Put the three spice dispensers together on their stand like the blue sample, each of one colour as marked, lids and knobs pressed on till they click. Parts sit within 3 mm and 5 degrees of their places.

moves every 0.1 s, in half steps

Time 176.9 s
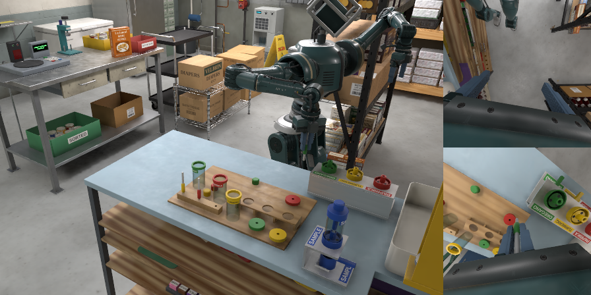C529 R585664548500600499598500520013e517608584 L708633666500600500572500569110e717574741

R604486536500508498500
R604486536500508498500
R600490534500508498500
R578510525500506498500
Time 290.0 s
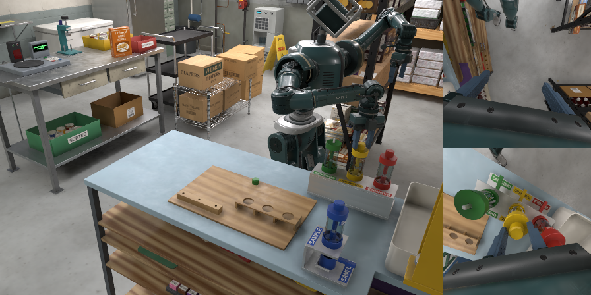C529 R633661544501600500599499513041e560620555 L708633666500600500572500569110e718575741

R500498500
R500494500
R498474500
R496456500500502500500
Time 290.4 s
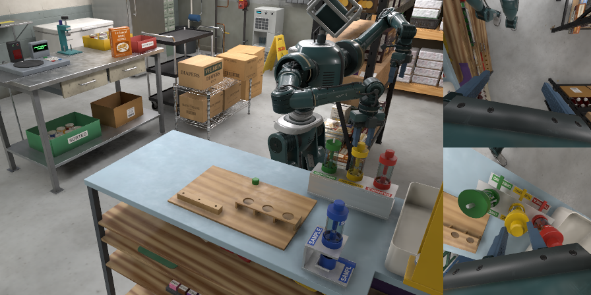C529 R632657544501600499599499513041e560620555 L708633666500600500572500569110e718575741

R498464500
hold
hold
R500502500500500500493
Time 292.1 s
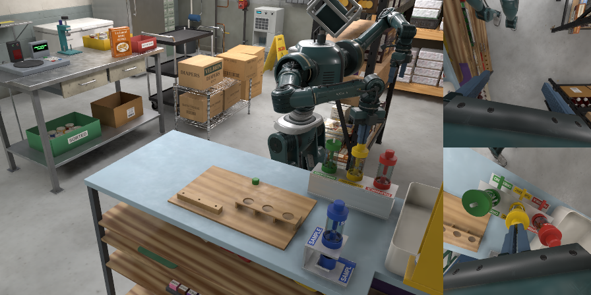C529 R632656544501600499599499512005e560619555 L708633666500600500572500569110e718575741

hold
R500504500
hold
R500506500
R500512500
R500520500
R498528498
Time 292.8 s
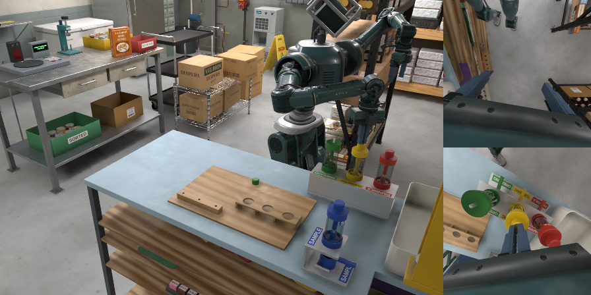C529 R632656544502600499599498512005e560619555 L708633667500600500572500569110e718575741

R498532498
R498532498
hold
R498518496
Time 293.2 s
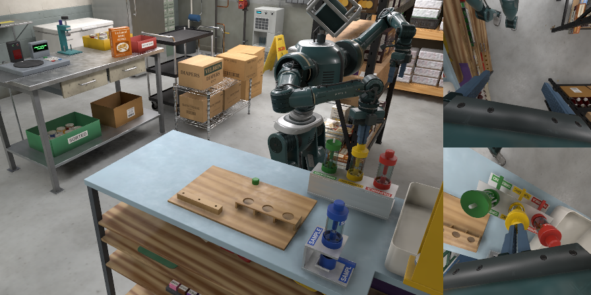C529 R632656544502600498599498512005e560619555 L708633667500600500572500569110e718575741

R498506496
R500504498
hold
R500504500
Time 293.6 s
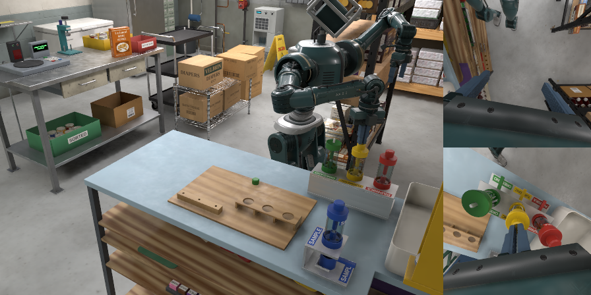C529 R632656544501600499599499512005e560619555 L708633666500600500572500569110e718575741

hold
hold
R500500500
R498492500500500500535
R484472503
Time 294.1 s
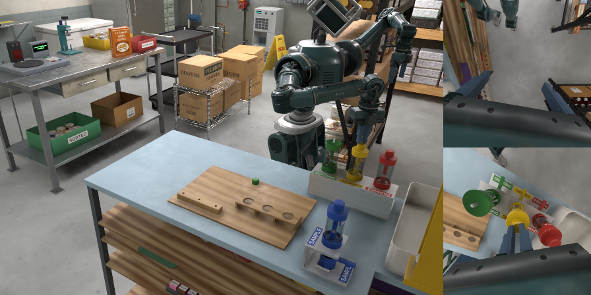C529 R632655544501600499599499513015e560619555 L708633666500600500572500569110e717575741

R462456508
R433466516
R409488521500498502500
R397506524
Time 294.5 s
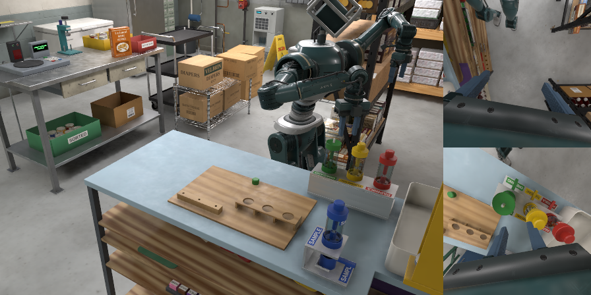C529 R616649548501600499599499513040e548617559 L708633666500600500572500569110e718575741

R397520524
R399530524
R403540524
R409550523
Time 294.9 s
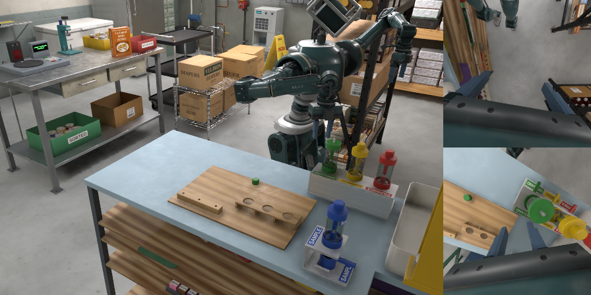C529 R594657553501600499599499513040e527617573 L708633666500600500572500569110e718575741

R413556521502498500500
R417560521e435492584
R417564519e445494585
R419564519e451490587
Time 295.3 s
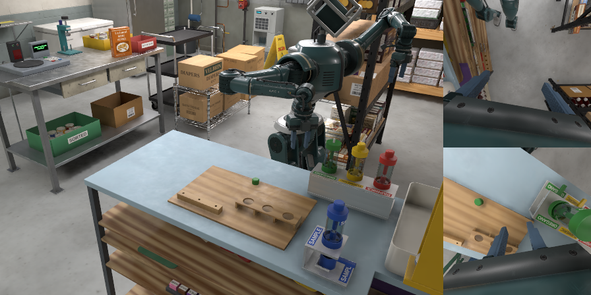C529 R576670557501600499599499514040e512615591 L708633666500600500572500569110e718575741

R417564521e459486587
R419564521500498500500e469484580
R419564519e476486574
R419564519e486486563
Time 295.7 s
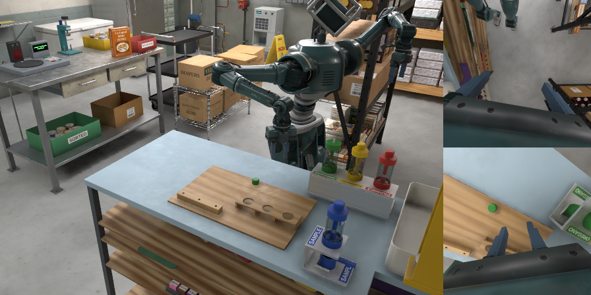C529 R561682561501600499599499515040e504612609 L708633666500600500572500569110e718574741

R419564519e489488557
R423566519e493492547
R429566518e496496534
R447562513e497502518
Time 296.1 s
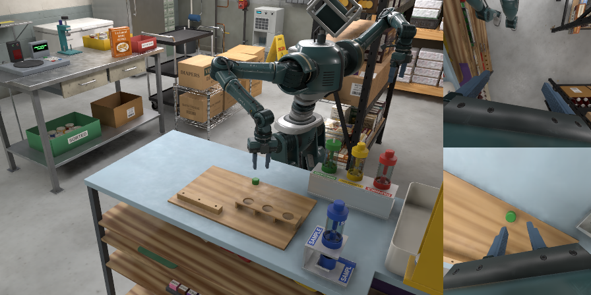C529 R544697565501600499599499515040e502610619 L708633666500600500572500569110e718575741

R464554508e500504500
R484532503e500502496
R496510500500498502500e500500496
Re500502498
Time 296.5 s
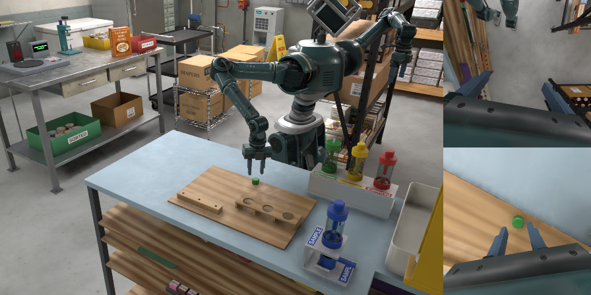C529 R539704566500600499599500516040e502611619 L708633666500600500572500569110e718575741

R502500500500500500500
R502502500
R502516498
R504532496
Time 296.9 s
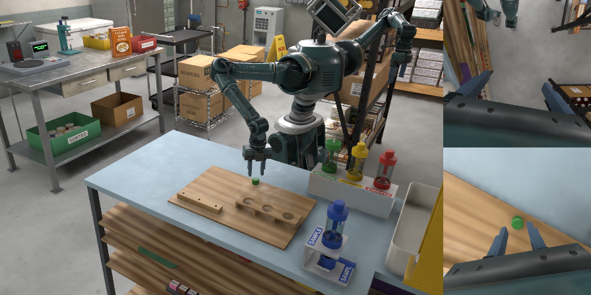C529 R539707566500600499599500516040e503611618 L708633666500600500572500569110e718575741

R502540496
R502540498
R500528500
R500514500
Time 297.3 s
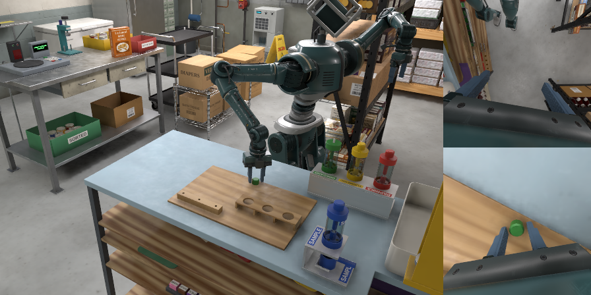C529 R540714565500600499599500516040e503613613 L708633666500600500572500569110e718575741

hold
R500502500
R500500500500500500460
R500500500
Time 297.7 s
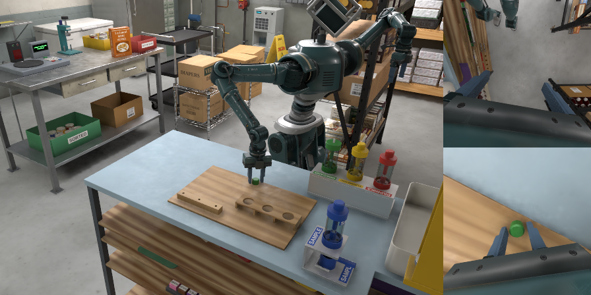C529 R540714565500600499599500516035e503613613 L708633666500600500572500569110e718575741

Re498508506
hold
hold
hold
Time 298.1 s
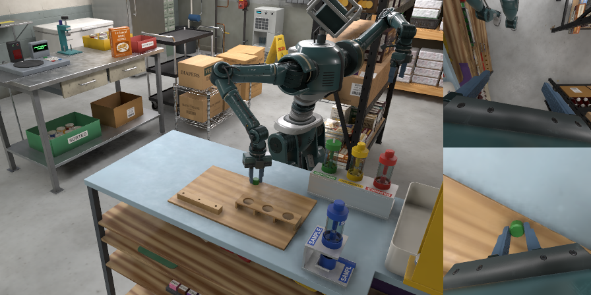C529 R539714565500600499599500516029e503614613 L708633666500600500572500569110e717575741

R502496500
R506470500
R514442499
R532422496
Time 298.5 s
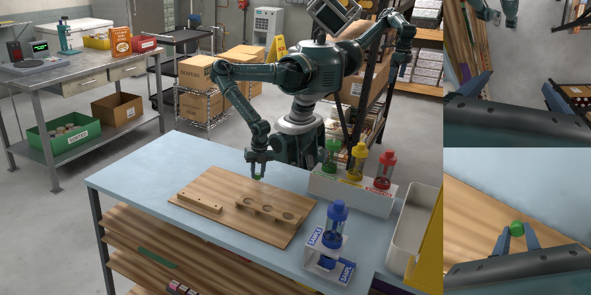C529 R541708565500600499599500516029e503612616 L708633666500600500572500569110e717575741

R552416493
R564418492e501504490
R572424492
R574426492500502500500
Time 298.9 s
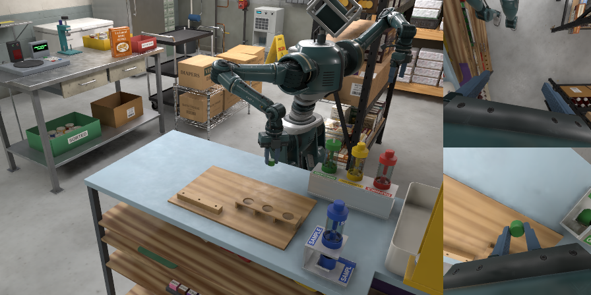C529 R556688563500600499599500515029e503612614 L708633666500600500572500569110e718575741

R574426492
R576426489
R578428489
R578432489
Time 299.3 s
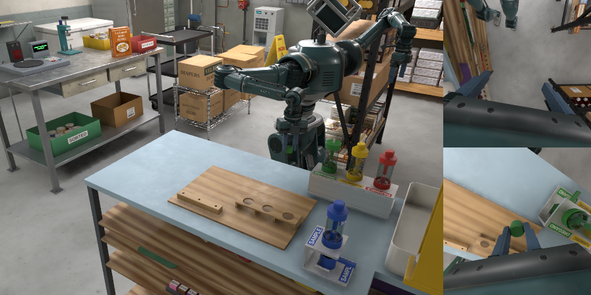C529 R572672561500600499599500515029e507613602 L708633666500600500572500569110e718575741

R580432489500502500500
R581434489
R583436489
R585438489
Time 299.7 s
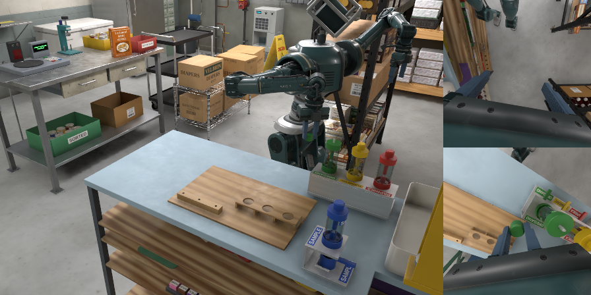C529 R588659560500600499599500514029e517616583 L708633666500600500572500569110e718575741

R585438489500502498500
R585440489
R580446491e586494435
R562476492e562492458
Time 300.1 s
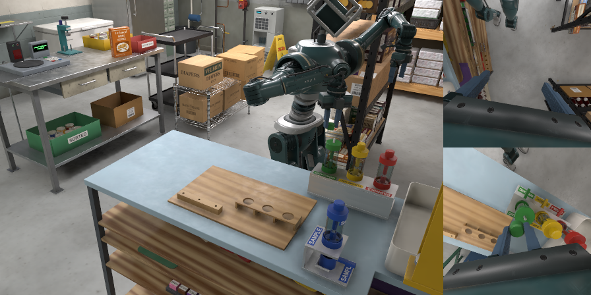C529 R608646557501600500599499513029e536617566 L708633666500600500572500569110e718574741

R542506496
R520514497
hold
R500502500
hold
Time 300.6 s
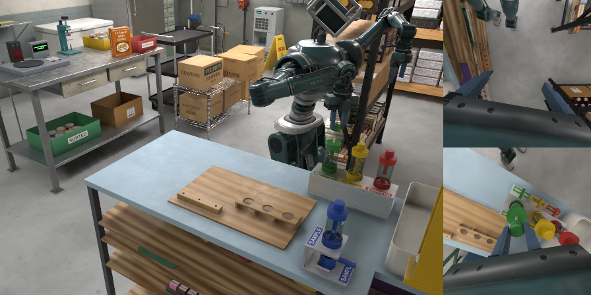C529 R612648557501600500599499513029e541616563 L708633666500600500572500569110e718575741

R500502500
R498514500
R498528500
R498536500
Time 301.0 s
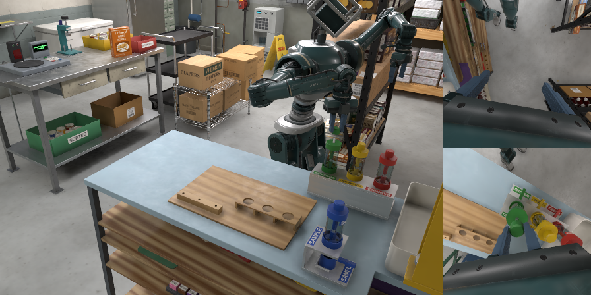C529 R611652557501600499599499513029e540617563 L708633666500600500572500569110e718575741

R500534500
R500528500
R500520500
R500516500
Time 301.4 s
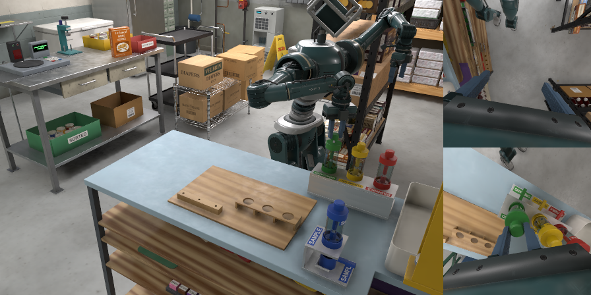C529 R611657557501600499599499513029e538618564 L708633666500600500572500569110e718575741

R500514502
R500514502
R500514502
hold
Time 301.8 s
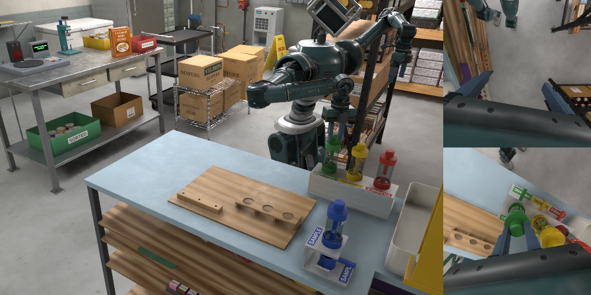C529 R611660557501600499599499513029e538619564 L708633666500600500572500569110e718575741

hold
hold
R500506500500500502512
hold
hold
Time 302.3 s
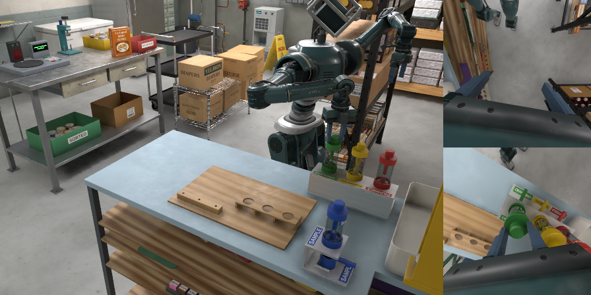C529 R611661557500600499599500513041e538619564 L708633666500600500572500569110e718575741

hold
R500484500
R500462500
R498458502500502500493
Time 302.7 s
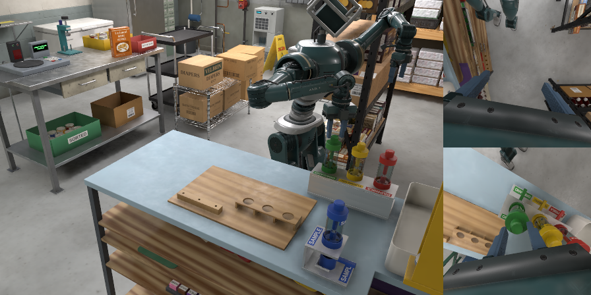C529 R611655557500600499599500513040e539618564 L708633666500600500572500569110e718575741

R498478500
hold
hold
R500502500500500500475
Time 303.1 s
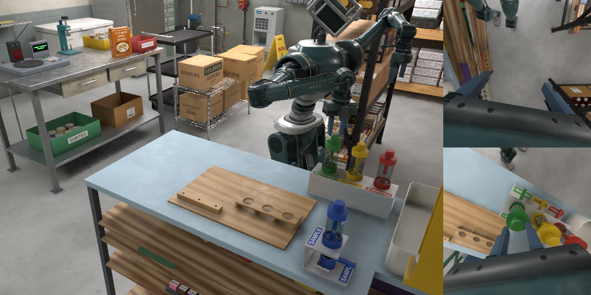C529 R611654557500600499599500512029e539618563 L708633666500600500572500569110e718575741

hold
hold
R500500500
hold
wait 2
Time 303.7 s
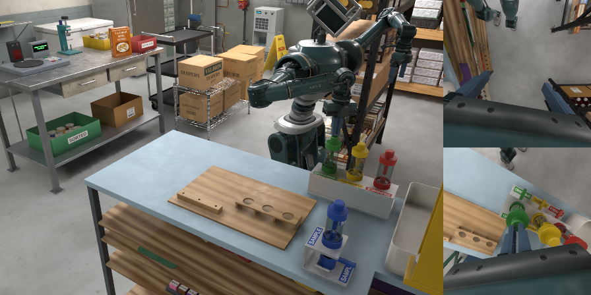C529 R611654557500600499599500512007e539618563 L708633666500600500572500569110e718575741

R500508500
R500516500
R500514500
hold
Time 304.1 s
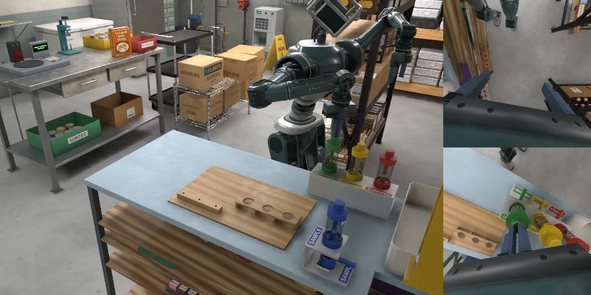C529 R611656557500600499599500512007e539618564 L708633666500600500572500569110e718575741

R500504500
hold
R500506500
R500512500
R500520500
R500528498
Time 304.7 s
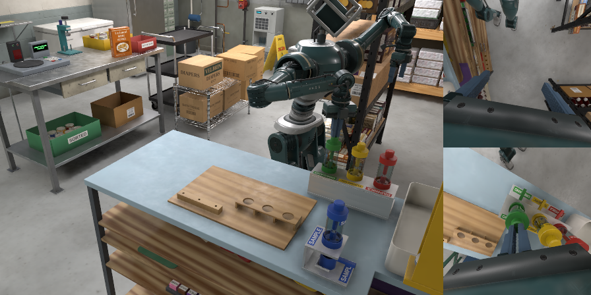C529 R611656557501600499599499512007e539618564 L708633667500600500572500569110e718575741

R498534498
R498534498
R498530498
R498518498
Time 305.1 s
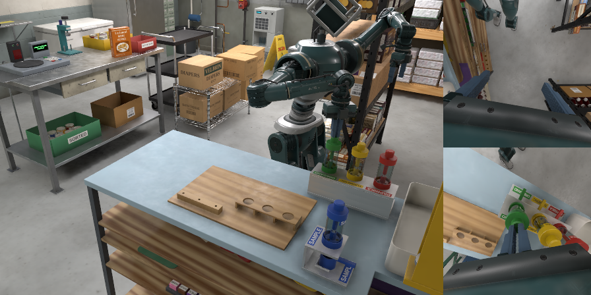C529 R612656557501600498599499512007e538618564 L708633667500600500572500569110e718575741

R498506498
R498504498
R500504500
hold
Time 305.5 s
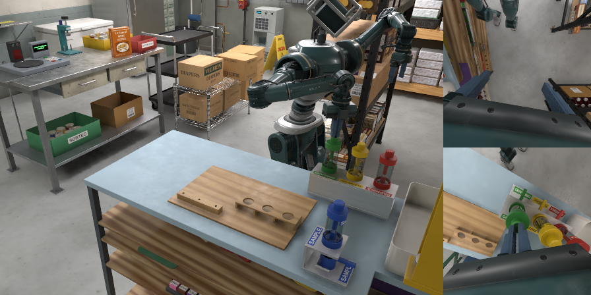C529 R611656557500600499599500512007e539618564 L708633666500600500572500569110e718575741

hold
R500500500
R500494500
R500478500
R500462500
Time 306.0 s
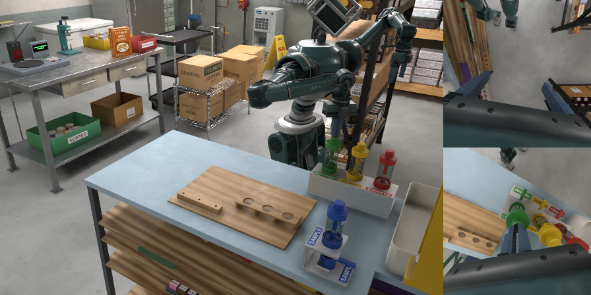C529 R611654557500600499599500512007e539618563 L708633666500600500572500569110e718575741

R500454500
R500452500500500500540
R500456506500500500540
R501460514500500500540
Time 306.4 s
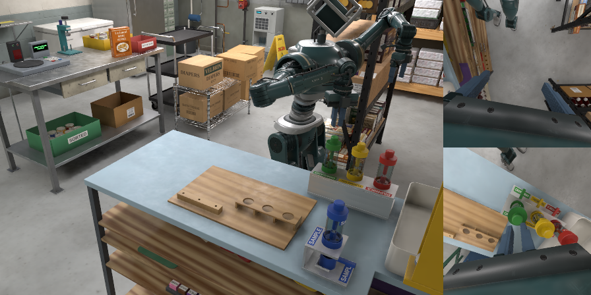C529 R611644558501600499599499512020e541616562 L708633666500600500572500569110e718575741

R499466522500500500540
R500472530500500500540
R500478536500500500540e508488498
R500484538500500500533e504484500
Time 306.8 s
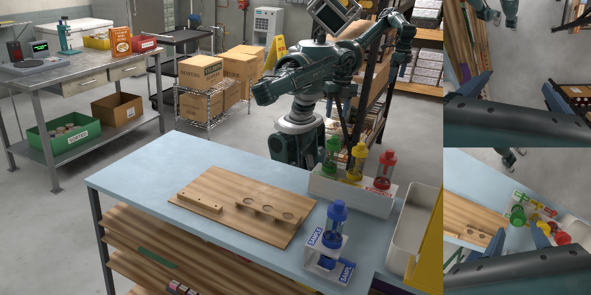C529 R611638564501600499599499512056e543614561 L708633666500600500572500569110e718575741

R501488542e506490498
R501492544e508492498
R500496528e508496498
R499498510
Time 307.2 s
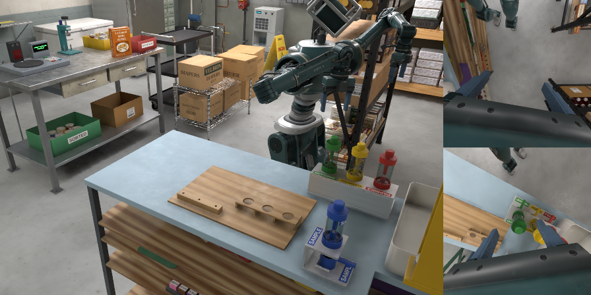C529 R611636572501600499599499512080e544612561 L708633666500600500572500569110e718575741

hold
hold
hold
hold
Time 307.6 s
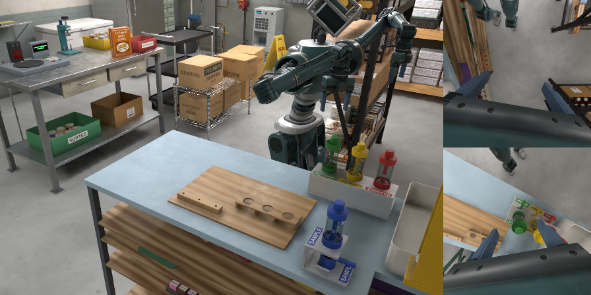C529 R611636572501600499599499512080e544612561 L708633666500600500572500569110e718574741

hold
hold
hold
hold
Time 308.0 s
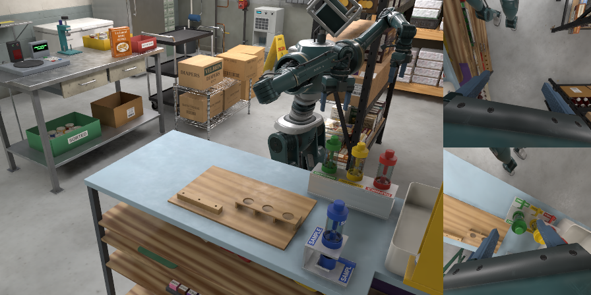C529 R611636572501600499599499512080e544612561 L708633666500600500572500569110e718574741

hold
hold
hold
hold
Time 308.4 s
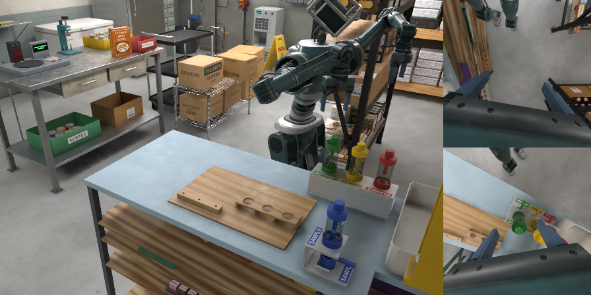C529 R611636572501600499599499512080e544612561 L708633666500600500572500569110e718574741

done
